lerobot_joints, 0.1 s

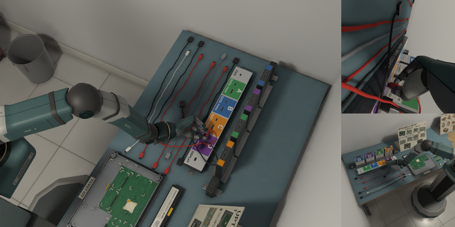R joints 52 78 85 -52 -68, 465 -560 54, -3 -87 -49, 99 -7 8, 0, tips 12 38 123, 16 59 125, 7 45 62. Torso joints 768. Base. Camera -91 -757 1431, 39 23 -89, 38 -92 -7
{"j1.pos": 52.0, "j2.pos": 77.8, "j3.pos": 84.7, "j4.pos": -52.4, "j5.pos": -67.8, "grip.pos": 0, "thumb_x.pos": 11.5, "thumb_y.pos": 37.7, "thumb_z.pos": 123.1, "index_x.pos": 15.7, "index_y.pos": 59.2, "index_z.pos": 125.4, "middle_x.pos": 6.5, "middle_y.pos": 44.9, "middle_z.pos": 62.3, "t1.pos": 768.5, "forward.pos": 0.0, "left.pos": 0.0, "turn_left.pos": 0.0}

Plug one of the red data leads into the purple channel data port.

{"j1.pos": 52.1, "j2.pos": 78.6, "j3.pos": 84.2, "j4.pos": -52.7, "j5.pos": -67.6, "grip.pos": 0, "thumb_x.pos": 27.5, "thumb_y.pos": 75.2, "thumb_z.pos": 101.6, "index_x.pos": 25.7, "index_y.pos": 18.7, "index_z.pos": 99.9, "middle_x.pos": 6.5, "middle_y.pos": 45.0, "middle_z.pos": 62.4, "t1.pos": 768.1, "forward.pos": 0.2, "left.pos": 0.0, "turn_left.pos": 0.0}
